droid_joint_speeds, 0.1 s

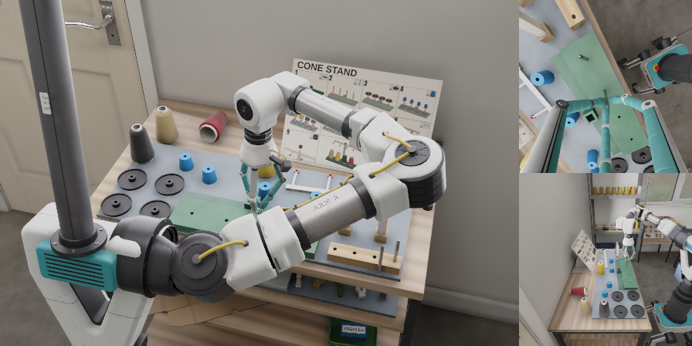R joints 130 58 -111 119 -74 86 118, 443 -191 106, -3 2 -100, -50 86 3, 2, tips 0 -7 199, 10 6 199, -4 3 199. Torso joints 195. Base. Camera -488 -485 1103, 70 22 -68, 26 -96 -4

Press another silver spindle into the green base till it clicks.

[-0.01, 0.00, 0.00, 0.01, -0.01, -0.01, 0.01, 1.00, 0.000, 0.000, 0.000, 0.000, 0.000, 0.000, 0.000, 0.000, 0.000, 0.000, 0.000, 0.000, 0.00]
